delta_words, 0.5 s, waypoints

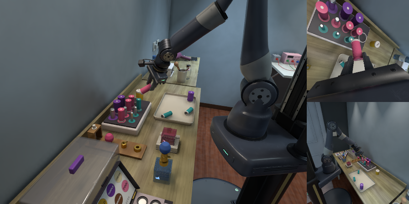R 1 353 820, -28 87 41, -42 -50 76, 30. Base. Camera 1344, 2 48 88, 100 -4 0

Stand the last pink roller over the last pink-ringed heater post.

R left 64 up 9 near 36 tipaway 14 ccw 17 tipright 26 close 9 B500500500
